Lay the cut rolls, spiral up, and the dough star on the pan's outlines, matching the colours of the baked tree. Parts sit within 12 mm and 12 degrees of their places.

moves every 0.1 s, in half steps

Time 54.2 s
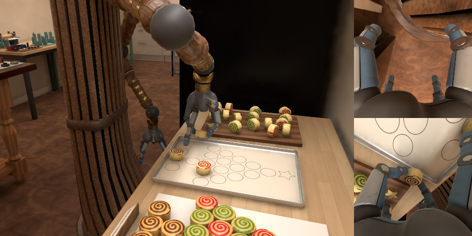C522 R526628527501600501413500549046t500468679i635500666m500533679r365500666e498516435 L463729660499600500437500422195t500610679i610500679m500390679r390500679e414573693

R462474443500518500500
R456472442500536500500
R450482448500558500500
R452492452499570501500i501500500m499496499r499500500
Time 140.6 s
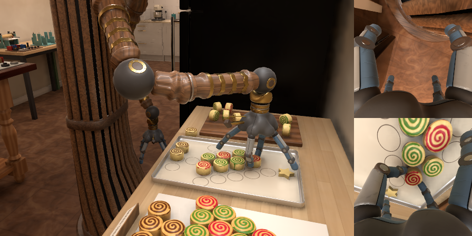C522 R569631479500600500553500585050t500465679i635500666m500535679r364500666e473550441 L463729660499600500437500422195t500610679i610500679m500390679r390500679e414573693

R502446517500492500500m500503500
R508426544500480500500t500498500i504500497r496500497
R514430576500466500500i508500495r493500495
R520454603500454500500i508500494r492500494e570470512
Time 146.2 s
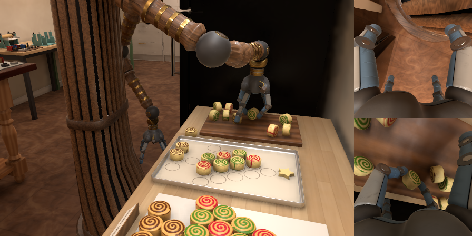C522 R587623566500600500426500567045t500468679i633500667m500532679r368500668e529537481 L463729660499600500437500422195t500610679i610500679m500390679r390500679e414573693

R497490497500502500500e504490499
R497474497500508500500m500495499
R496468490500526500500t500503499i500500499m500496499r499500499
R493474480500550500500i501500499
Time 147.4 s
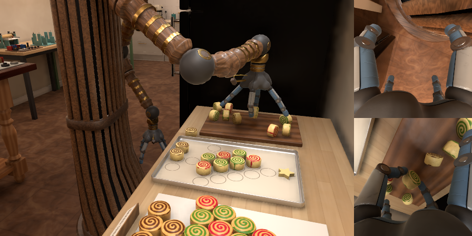C522 R584615552500600500548500588045t500468679i639500664m500532679r365500666e516549474 L463729660499600500437500422195t500610679i610500679m500390679r390500679e414573693

R490500471500576500500
R492500470499576501500e469532501
R490500468497576500500e469532501
R491502465499576499500e464534502
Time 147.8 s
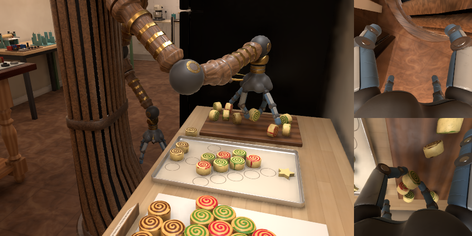C522 R582616545500600500589500545045t500468679i640500663m500532679r365500666e509557474 L463729660499600500437500422195t500610679i610500679m500390679r390500679e414573693

R489506461500576500500e460538503
R491508454500576500500e459538505
R489518440500562500500e453534496
R490532420499534501500e450522480
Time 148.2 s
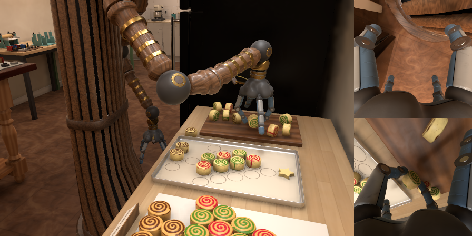C522 R580619533500600501600500496045t500468679i640500663m500532679r365500666e498566474 L463729660499600500437500422195t500610679i610500679m500390679r390500679e414573693

R490538417499514501500e455512473
R493536426e460508474
R493530439499500499500e467504478
R494526449e474502483
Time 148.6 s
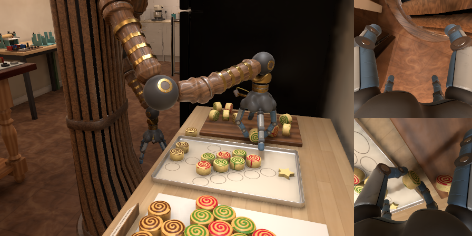C522 R579627518500600500600500493045t500468679i640500663m500532679r365500666e489568468 L463729660499600500437500422195t500610679i610500679m500390679r390500679e414573693

R496514450e478498482
R494498446e483494478
R486482445e476494473
R469470450e466496471
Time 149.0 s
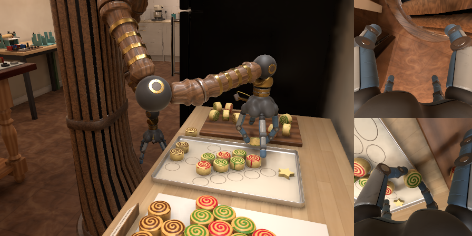C522 R577626506500600500600500493045t500468679i640500663m500532679r365500666e483567463 L463729660499600500437500422195t500610679i610500679m500390679r390500679e414573693

R441470464500498500500e446506473
R409482488500496500500e422516479
R391496504499494501500e418502466
R395502508e425494465
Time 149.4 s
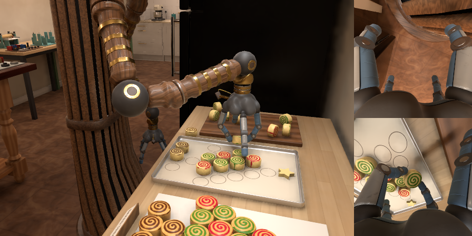C522 R557623503501600500600499496045t500468679i640500663m500532679r365500666e467569457 L463729660499600500437500422195t500610679i610500679m500390679r390500679e414573693

R422516506500498503500e441502483
R459532505
R486538499
R496532490
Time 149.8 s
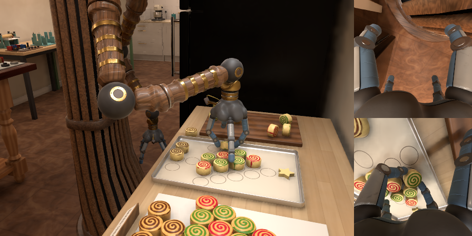C522 R549630503500600500600500497045t500468679i640500663m500532679r365500666e457570455 L463729660499600500437500422195t500610679i610500679m500390679r390500679e414574693

R498520486
R498510489
R497506494
hold
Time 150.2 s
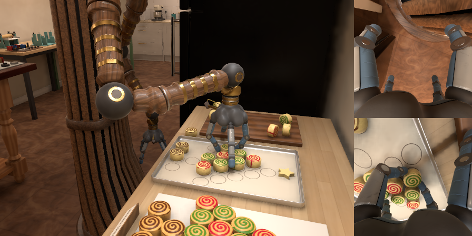C522 R549633501500600500600500497045t500468679i640500663m500532679r365500666e456570455 L463729660499600500437500422195t500610679i610500679m500390679r390500679e414573693

R497498500
hold
hold
hold
hold
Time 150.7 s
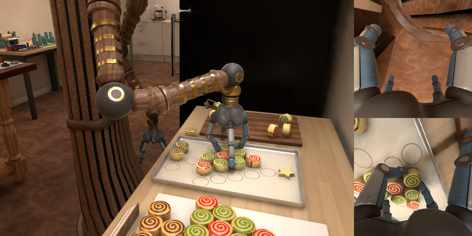C522 R549633501500600500600500497045t500468679i640500663m500532679r365500666e456570455 L463729660499600500437500422195t500610679i610500679m500390679r390500679e414574693

R500498503
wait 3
Rt500501499m500498499
Rt500499500m500499500
R499496501m500501500
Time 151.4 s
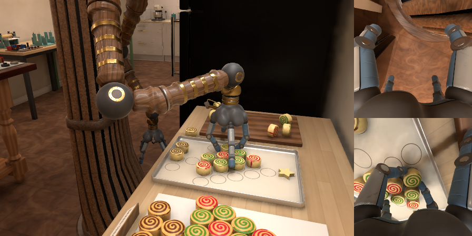C522 R549633501500600500600500497046t500467679i640500663m500532679r365500666e456570455 L463729660499600500437500422195t500610679i610500679m500390679r390500679e414574693

R499492501t500499500m500502500
R499476501500498500500t500498500m500503500
R498458507500496500500t500497500m500503500
R501438528500484500500t500497500m500503500e538466471
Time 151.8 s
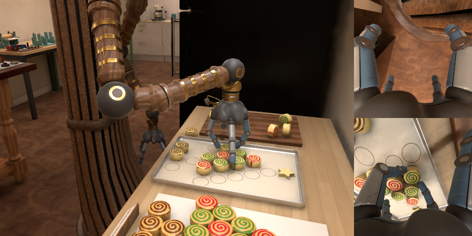C522 R549628501500600500600500498051t500464679i640500663m500535679r365500666e457569454 L463729660499600500437500422195t500610679i610500679m500390679r390500679e414574693

R505426557500468500500i503500498r495500496e577424445
R511442581500454500500i504500496r492500494e600420456
R514468600501446501500i505500496r492500493e601450493
R515484613501440501500i505500496r494500495e601474522
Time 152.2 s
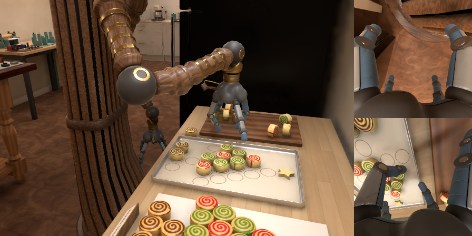C522 R551616518500600499595500530055t500462679i640500663m500537679r358500661e477555447 L463729660499600500437500422195t500610679i610500679m500390679r390500679e414574693

R517492621501434499500r496500497e601480538
R514498624501432499500i504500496e602480548
R514498624503432500500r499500499
R515498618503434500500
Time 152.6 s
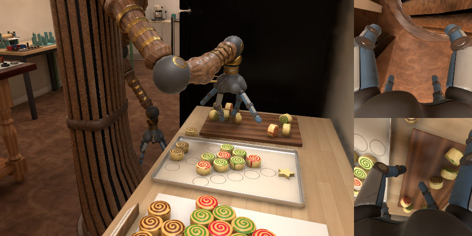C522 R555615545499600500568501574055t500462679i645500658m500537679r354500658e500550458 L463729660499600500437500422195t500610679i610500679m500390679r390500679e414573693

R514500611501438499500
R513500596501446499500
R510498577501458499500e558478553
R505498557501468499500
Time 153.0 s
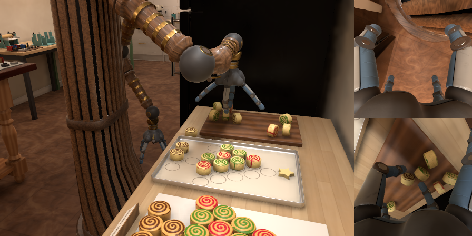C522 R559615567499600499532501595055t500462679i646500657m500537679r354500658e518546472 L463729660499600500437500422195t500610679i610500679m500390679r390500679e414573693

R504500540501476499500
R503500524501484499500
R502498514501492499500
R498498507
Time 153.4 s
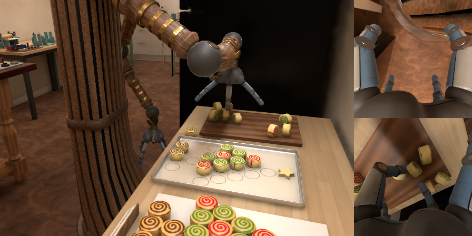C522 R560615574500600499518501598055t500462679i646500657m500537679r354500658e522544477 L463729660499600500437500422195t500610679i610500679m500390679r390500679e414573693

hold
hold
hold
hold
hold
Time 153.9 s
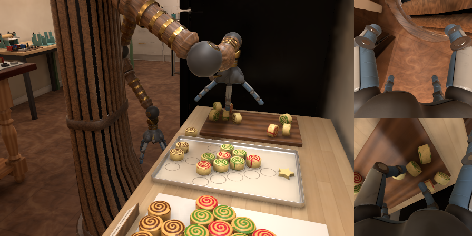C522 R560615574500600500519500598055t500462679i646500657m500537679r354500658e522544477 L463729660499600500437500422195t500610679i610500679m500390679r390500679e414573693

R497498497500498500500
hold
hold
R497514497500502500500
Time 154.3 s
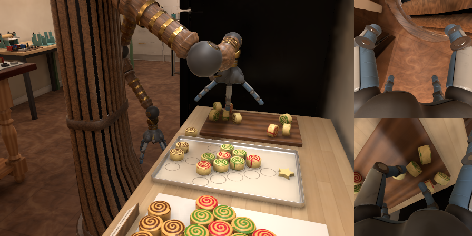C522 R560616574500600500518500598055t500462679i646500657m500537679r354500658e522545477 L463729660499600500437500422195t500610679i610500679m500390679r390500679e414573693

R497530497t500499500m500502500
R499540499
R499542499
R497534500501500499500
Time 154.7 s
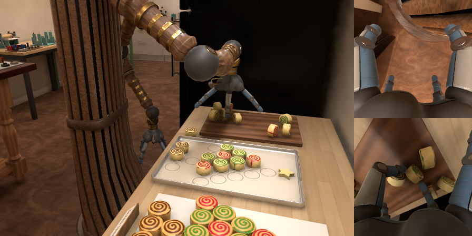C522 R560624574500600500519500598058t500462679i646500657m500539679r354500658e520547478 L463729660499600500437500422195t500610679i610500679m500390679r390500679e414573693

R497526500
R499514499
R499506499
R497502500
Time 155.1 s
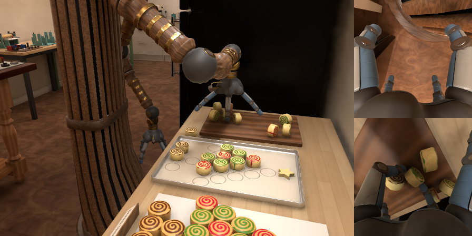C522 R560628574500600500519500598058t500462679i646500657m500539679r354500658e519549478 L463729660499600500437500422195t500610679i610500679m500390679r390500679e414573693

hold
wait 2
Rt500506500m500494500
hold
Rt500506499m500494499
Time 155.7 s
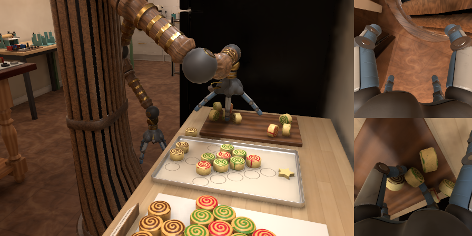C522 R560628574500600500519500598050t500466679i646500657m500536680r354500658e519549478 L463729660499600500437500422195t500610679i610500679m500390679r390500679e414573693

Rm500493499
Rt500504498i498500502m500494497r502500501
Ri494500505r506500505
R499494499i493500506r506500505
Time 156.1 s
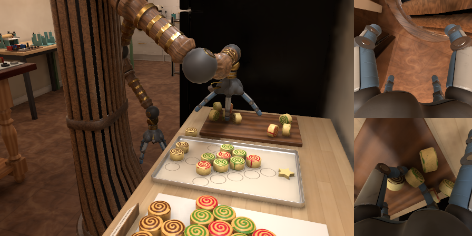C522 R560628574500600500519500598047t500467679i643500660m500533679r358500660e519549478 L463729660499600500437500422195t500610679i610500679m500390679r390500679e414573693

R499488499i492500506e507490496
R499480499i493500506m500496499r506500504
R497476500i493500505r506500505
R497480500
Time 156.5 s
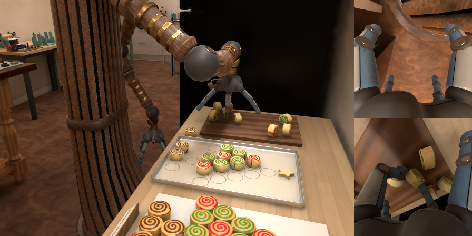C522 R560624574500600500519500598046t500467679i634500667m500533679r364500665e520547477 L463729660499600500437500422195t500610679i610500679m500390679r390500679e414573693

R497488497i498500501r504500503
Ri499500501r504500503
hold
R497500500
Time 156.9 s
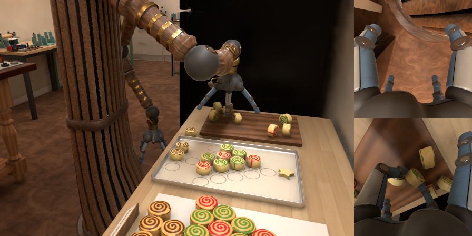C522 R560623573500600500519500598046t500467679i632500668m500533679r368500669e520547477 L463729660499600500437500422195t500610679i610500679m500390679r390500679e414573693

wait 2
R499500501
hold
R497498500
hold
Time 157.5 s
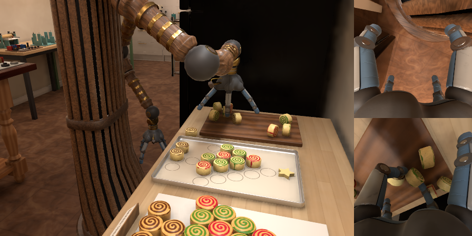C522 R560623574500600500519500598046t500467679i632500669m500533679r368500669e520547478 L463729660499600500437500422195t500610679i610500679m500390679r390500679e414573693

hold
R496482496500496500500
R493466490500488500500i501500499r500500499
R489464475500464500500m500497499r499500499
